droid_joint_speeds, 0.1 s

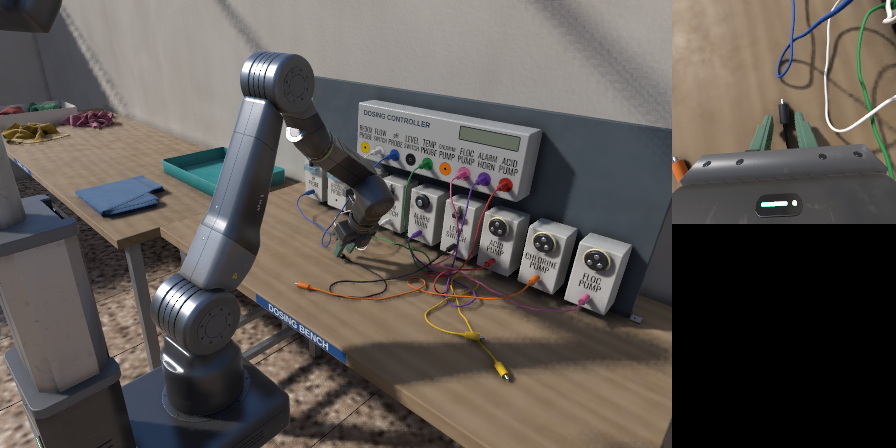R joints -4 37 88 38 54 -99, 547 95 29, 9 51 -86, 98 -17 0, 30. Torso joints 395. Base. Camera -241 -637 615, 65 63 -43, 70 -71 1

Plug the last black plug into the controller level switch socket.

[-0.05, 0.06, 0.01, 0.04, -0.08, -0.02, 0.72, 0.000, 0.000, 0.000, 0.00]
